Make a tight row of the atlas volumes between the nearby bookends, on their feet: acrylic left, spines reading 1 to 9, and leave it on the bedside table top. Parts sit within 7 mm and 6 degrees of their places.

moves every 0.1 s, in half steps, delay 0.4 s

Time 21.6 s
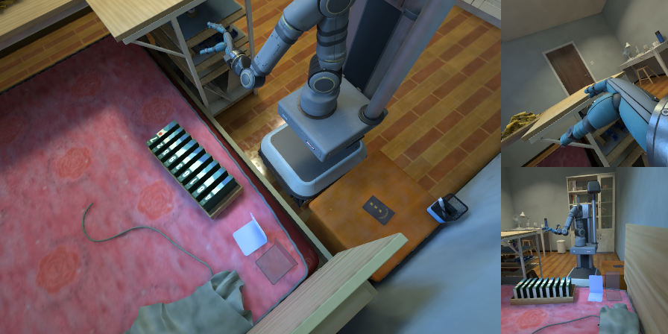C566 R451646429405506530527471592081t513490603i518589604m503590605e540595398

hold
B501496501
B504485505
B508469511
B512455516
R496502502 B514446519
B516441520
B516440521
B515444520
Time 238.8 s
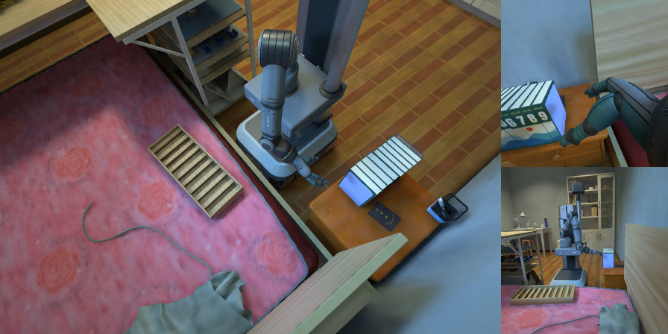C566 R546715336581558512516498401081t513490603i517586605m503590605e507616378

hold
hold
hold
hold
hold
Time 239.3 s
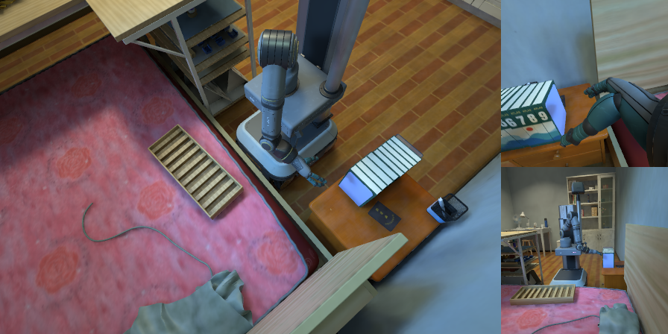C566 R546715336581558512516498401081t513490603i517587605m503590605e507616378

hold
hold
hold
hold
hold
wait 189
done
